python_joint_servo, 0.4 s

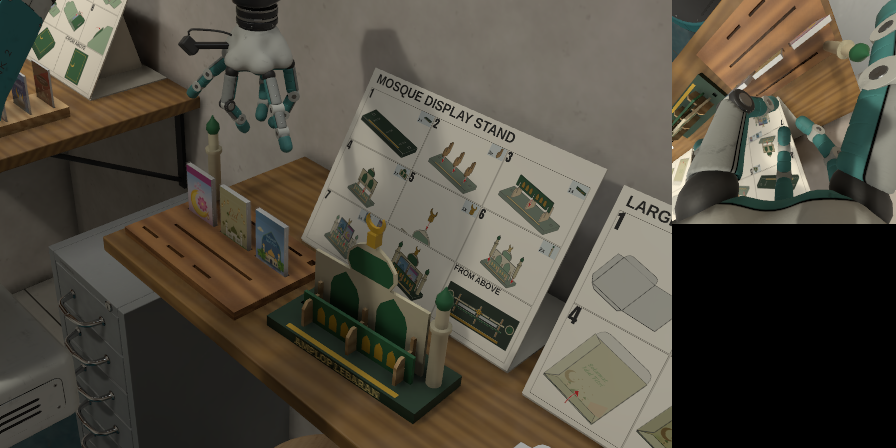R joints -20 38 77 0 65 20, 653 219 213, -1 0 -100, 100 1 -1, 32, tips 0 -24 147, 112 -36 129, 14 19 147, -14 20 147, -108 -35 134. Torso joints 702. Base. Camera -108 -725 811, 59 59 -54, 73 -69 4
arm.servo_j([-0.351, 0.666, 1.344, 0.004, 1.139, 0.343])
arm.gripper.move(0.032)
arm.move_thumb(0.000, -0.024, 0.147)
arm.move_index(0.112, -0.036, 0.129)
arm.move_middle(0.014, 0.019, 0.147)
arm.move_ring(-0.014, 0.020, 0.147)
arm.move_little(-0.108, -0.035, 0.134)
torso.move(0.702)
base.move(0.000, 0.000, 0.000)

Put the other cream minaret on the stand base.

arm.servo_j([-0.480, 0.796, 1.147, 0.003, 1.199, 0.488])
arm.move_middle(0.014, 0.020, 0.147)
arm.move_little(-0.110, -0.036, 0.131)
